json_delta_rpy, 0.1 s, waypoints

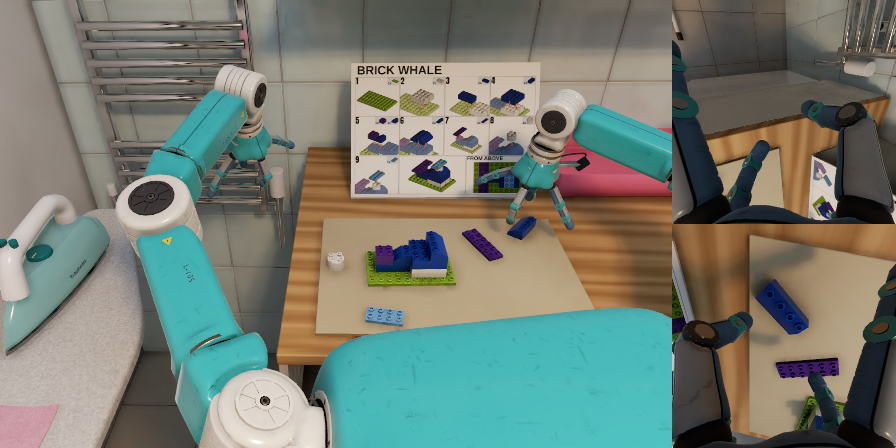R 575 -239 76, 16 8 -98, -71 70 -6, 77, tips 0 -45 123, 97 0 108, 0 45 123, -96 0 108. L 681 280 140, 36 0 -93, 77 56 30, 46, tips 0 30 123, 96 0 108, 0 -30 123, -96 0 109. Base. Camera -261 229 667, 81 -10 -58, -13 -99 -1

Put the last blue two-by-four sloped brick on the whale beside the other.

{"right": {"position": {"x": 9.1, "y": -21.3, "z": -12.0}, "rotation": {"roll": 0.6, "pitch": 4.2, "yaw": -3.9}, "grip": 0.62, "thumb": {"thumb_x": 0.0, "thumb_y": -0.5, "thumb_z": 0.3}, "index": {"index_x": -0.2, "index_y": 0.0, "index_z": -0.2}, "middle": {"middle_x": 0.0, "middle_y": 0.9, "middle_z": 0.0}, "ring": {"ring_x": -0.5, "ring_y": 0.0, "ring_z": -0.4}}, "left": {"position": {"x": -0.4, "y": -0.5, "z": -0.7}, "rotation": {"roll": -0.1, "pitch": 0.1, "yaw": -0.2}, "grip": 0.36, "thumb": {"thumb_x": 0.0, "thumb_y": 0.1, "thumb_z": -0.3}, "index": {"index_x": -0.7, "index_y": 0.0, "index_z": 0.6}, "middle": {"middle_x": 0.0, "middle_y": -0.1, "middle_z": -0.1}, "ring": {"ring_x": 0.1, "ring_y": 0.0, "ring_z": -0.1}}, "base": {"forward": -0.1, "left": 0.0, "turn_left": 0.0}}
